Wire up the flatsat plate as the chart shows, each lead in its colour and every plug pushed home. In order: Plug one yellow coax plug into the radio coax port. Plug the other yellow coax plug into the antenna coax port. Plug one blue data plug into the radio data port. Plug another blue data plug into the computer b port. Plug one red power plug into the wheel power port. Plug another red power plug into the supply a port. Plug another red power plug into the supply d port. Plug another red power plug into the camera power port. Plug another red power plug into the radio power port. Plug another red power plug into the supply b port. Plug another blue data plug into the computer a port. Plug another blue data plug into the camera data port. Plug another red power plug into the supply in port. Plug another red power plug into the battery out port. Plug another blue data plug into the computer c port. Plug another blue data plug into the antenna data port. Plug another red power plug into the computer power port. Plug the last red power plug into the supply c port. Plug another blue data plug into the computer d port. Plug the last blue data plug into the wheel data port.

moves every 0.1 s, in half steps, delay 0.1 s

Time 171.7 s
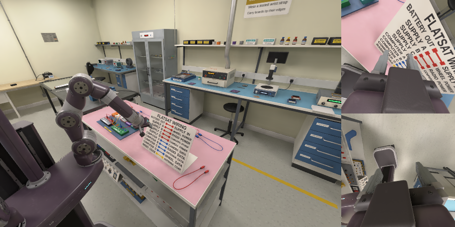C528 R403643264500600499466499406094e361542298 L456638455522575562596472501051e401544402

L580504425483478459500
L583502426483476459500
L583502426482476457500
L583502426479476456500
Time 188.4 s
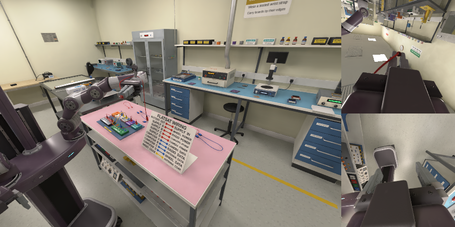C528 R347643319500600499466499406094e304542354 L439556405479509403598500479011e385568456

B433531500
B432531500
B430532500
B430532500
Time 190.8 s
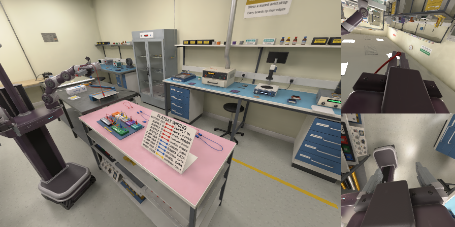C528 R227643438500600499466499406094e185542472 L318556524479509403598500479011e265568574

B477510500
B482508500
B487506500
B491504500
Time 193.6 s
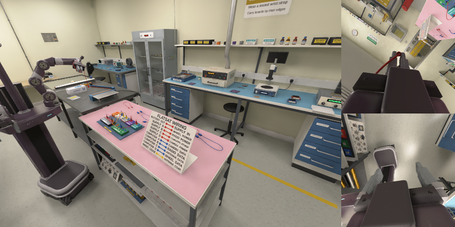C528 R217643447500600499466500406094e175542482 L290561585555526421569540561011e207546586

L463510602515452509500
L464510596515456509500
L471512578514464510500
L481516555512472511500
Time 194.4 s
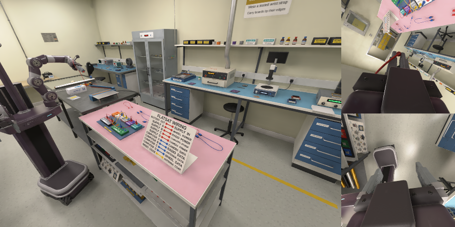C528 R217643447500600499466499406094e175542482 L279568614580546461526532591011e198540578

L501520494509496511500
L501520494511496510500
L501522494510496508500
L501520494508496509500
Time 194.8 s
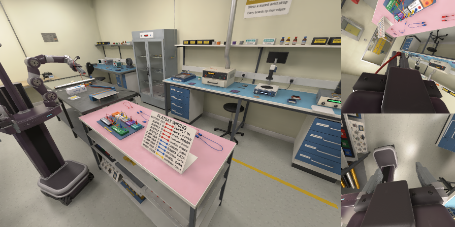C528 R217643447500600499466499406094e175542482 L280572613578554468521527594011e197539575

L501520494508498509500
L501520494510498508500
L503520491510498508500
L506520484510500508500
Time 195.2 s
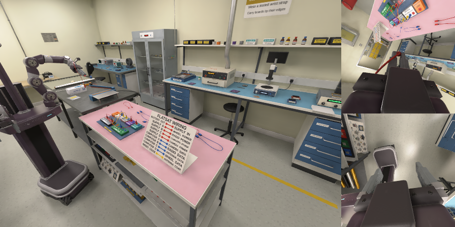C528 R217643447500600499466499406094e175542482 L280577612575561473517522596011e195539574

L513518465512508507500
L522518445512518507500
L530518428510526505500
L535518421509528503500
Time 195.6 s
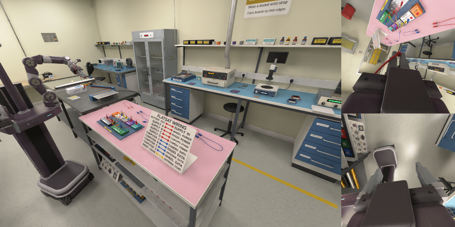C528 R217643447500600499466499406094e175542482 L284581605570567475521515597011e193539573

L535516418509530503500
L535516418511530502500
L535516418510528501500
L537516417510526501500
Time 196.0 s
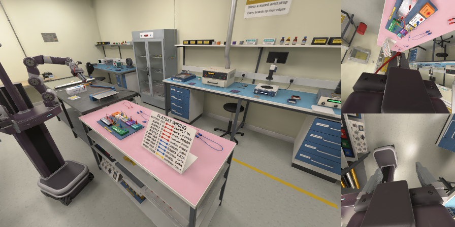C528 R217643447500600499466499406094e175542482 L291585588562571467541507591011e195538576

L535516418512526500500
L535520421511526498500
L530530431509522499500
L524542444509518503500
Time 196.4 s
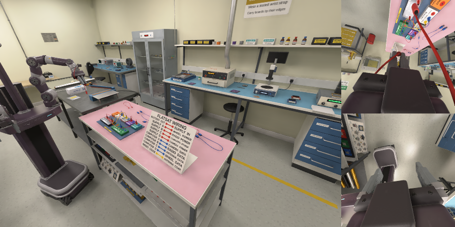C528 R218643447500600499466499406094e175542482 L299590570555575462557500582011e201538578

L514562463508512509500
L508578476507506515500
L504584483508504516500
L501580487510504515500
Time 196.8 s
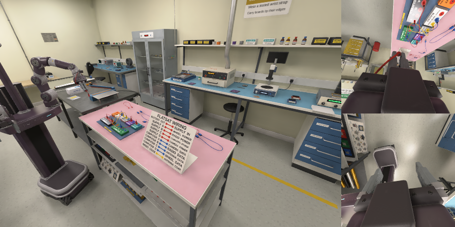C528 R218643447500600499466499406094e175542482 L303602561546580463564499577011e210540579

L499562491509504511500
L500538496506502506500
L497516499
L496504500
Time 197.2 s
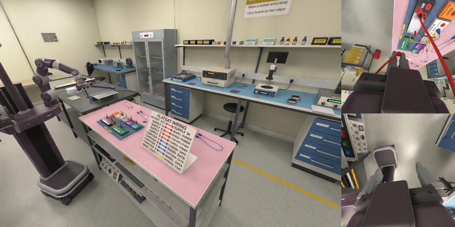C528 R218643447500600499466499406094e175542482 L304616559538586467566500575011e218542578

Le507488500
Le509488499
hold
hold
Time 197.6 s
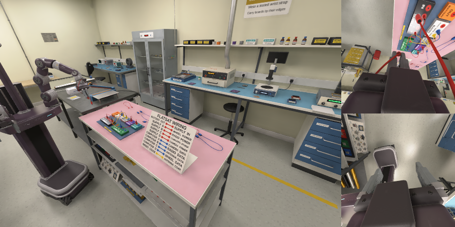C528 R218643447500600499466500406094e175542482 L304617559538586467566500575011e218541578

hold
hold
hold
hold
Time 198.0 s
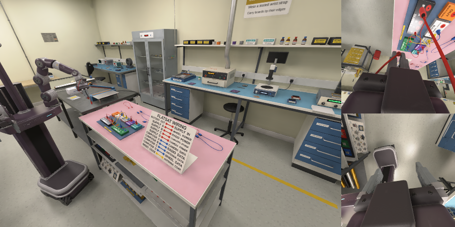C528 R218643447500600499466500406094e175542482 L304617559538586467566500575011e218541578

hold
hold
hold
L482498495500504500500
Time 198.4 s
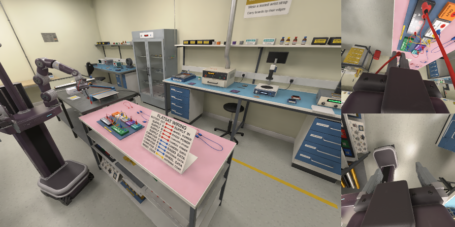C528 R218643447500600499466500406094e175542482 L304617559538586467566500575011e218541578

L464496488500506500500
L437496476500512500500
Re500502500 L413496468501516502500e438482497
L401496464501518502500
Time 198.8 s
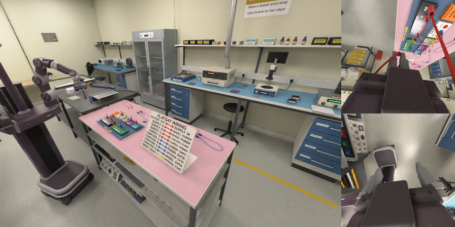C528 R218643447500600499466499406094e175542482 L297617556537586465570499572011e212540578

L402496466499518503500
L423498473499514503500
L451498484499510503500
L476500492
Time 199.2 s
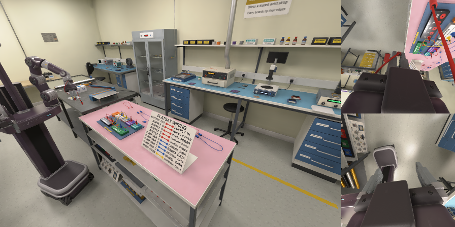C528 R217643447500600499466500406094e175542482 L278616549533586462577499564011e197538578

hold
hold
hold
hold
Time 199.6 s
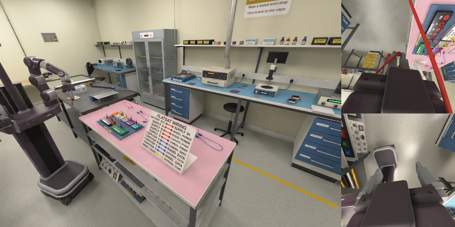C528 R218643447500600499466500406094e175542482 L275616548531587461579500562011e195538578

hold
hold
hold
hold
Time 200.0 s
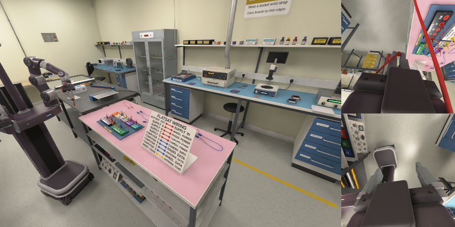C528 R217643447500600499466500406094e175542482 L275616548531587461579500562011e195538578

hold
L500498500 B501499500
B505498501
L502500499 B510495503
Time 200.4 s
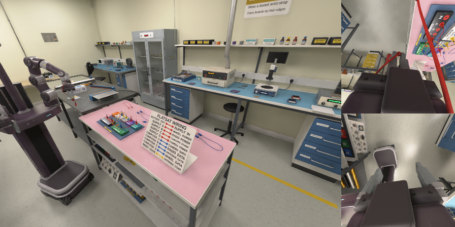C528 R217643447500600499466499406094e175542482 L275616548531587461579500562011e195538578

B516492505
L505502497500500500500 B521489506
L502500496 B527487507
B532484508
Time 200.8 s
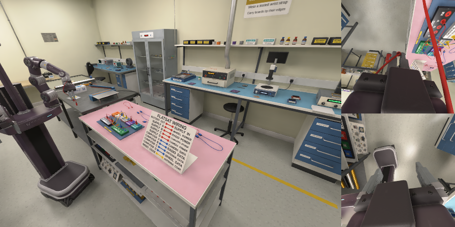C528 R223642443500600499467499406094e180542477 L280616545532586461578500563011e200538573

B537482510
B541480511
B545478512
B550475513
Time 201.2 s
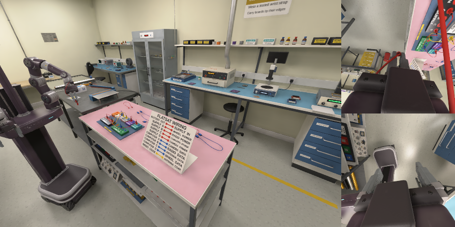C528 R238642432500600499470499405094e194542465 L291616536533586462576500565011e210538562

B554473515
B557472515
B559471516
B562470517
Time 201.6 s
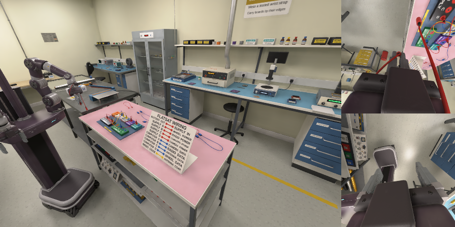C528 R260643417500600499474500404094e214542448 L309616523534586463573500568011e227538546

B564469517
B566468517
B567468518
B567467518
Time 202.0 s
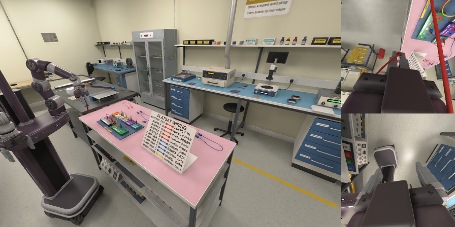C528 R287643400500600499479499402094e240542429 L330616508536586465570500572011e247538527

B567467518
B568467518
B567468518
B565468518
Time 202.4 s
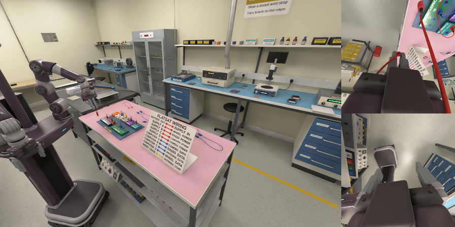C528 R317643383500600500484500401094e268542410 L354616494538586467566500575011e270538508

B564469517
B562470517
B559471516
B556473515
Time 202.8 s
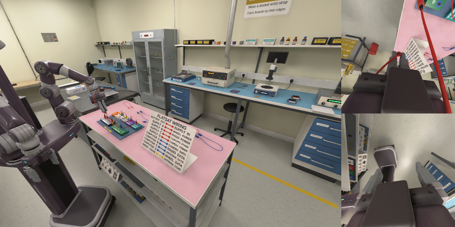C528 R346643369500600500489500401094e296542394 L378616482539586469562500579011e293538492

B553474514
B549476513
B545478512
B541480511
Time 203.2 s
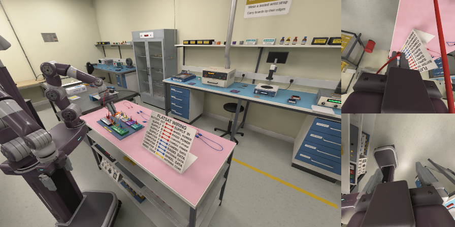C528 R371643359500600500493500400094e320542381 L398616473541587471559500581011e313538479

L497498503 B536482510
B531485508
B526487507
B521489506
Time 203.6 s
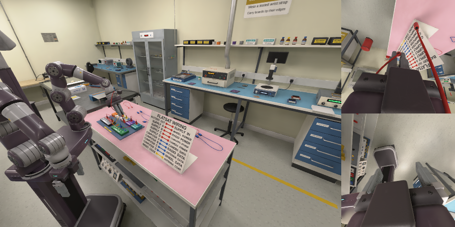C528 R388643352500600500496500400094e336542373 L412616467541587472556500583011e327538471

B515492504
B509495502
hold
hold
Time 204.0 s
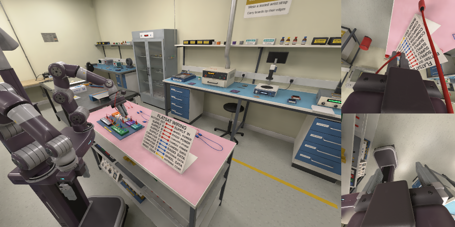C528 R396643349500600500498500400094e344542369 L419616464542587472555500584011e333538467

hold
hold
hold
hold
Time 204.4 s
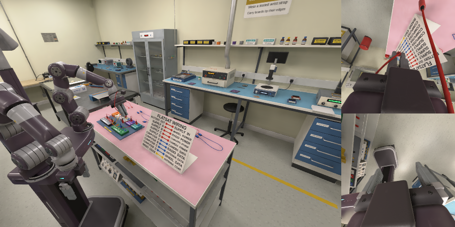C528 R396642350500600499498499400094e344542369 L418616464542586472555500584011e333538467

hold
hold
hold
hold
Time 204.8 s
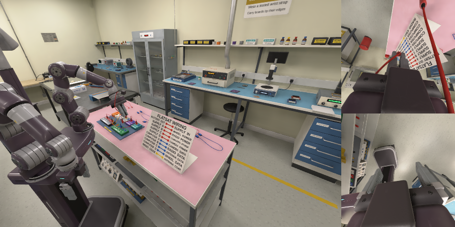C528 R396643350500600500498500400094e344542369 L418616464542586472555500584011e333538467

hold
L494502510497490503500
L487506524491476506500
L477512547484454510500
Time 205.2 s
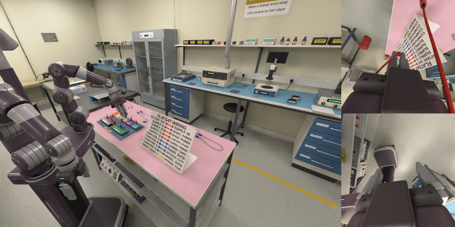C528 R396643350500600500498500400094e344542369 L418617465542586473553501585011e333538467

L469520566479434514500
L463526575475422515500
L460528580473418515500
L459528583471414516500
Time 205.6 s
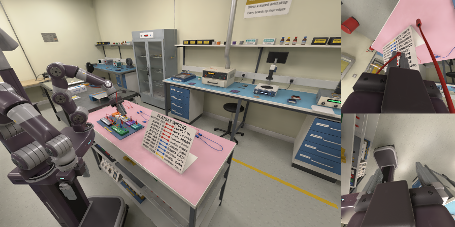C528 R396643350500600500498500400094e344542369 L412620477546586477512519597011e331538465

L459530583471412516500
L458530581470414514500
L458530581468414512500
L459530583468414510500
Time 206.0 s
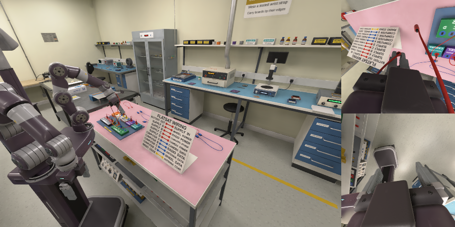C528 R396643350500600500498500400094e344542369 L403626495549586487452539578011e333538465

L461530582469414510500
L461528582469414508500
L459528583468416506500
L459528583470420503500
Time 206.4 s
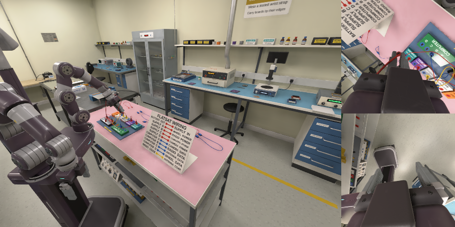C528 R396643350500600500498500400094e344542369 L395633512550587496416549524011e338538471

L459530583470420503500
L459530583471422501500
L459528583473424499500
L459528583475426498500
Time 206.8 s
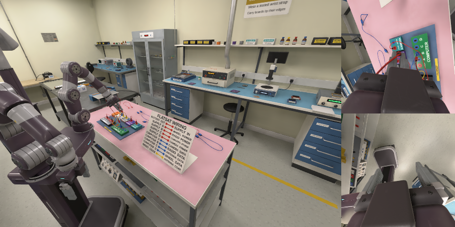C528 R396643350500600500498500400094e344542369 L386639530549587504420547463011e341540482

L458528581474428496500
L458528581476430496500
L459528583478432493500
L459528583480432493500
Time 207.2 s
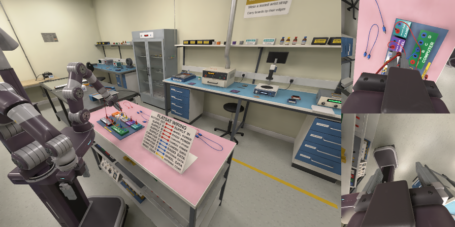C528 R396643350500600500498500400094e344542369 L378645547548587513453537420011e341543495

L457528583482434492500
Re500502500 L457528583483436490500e487522563
L459526583484436487500
L459526583484438487500
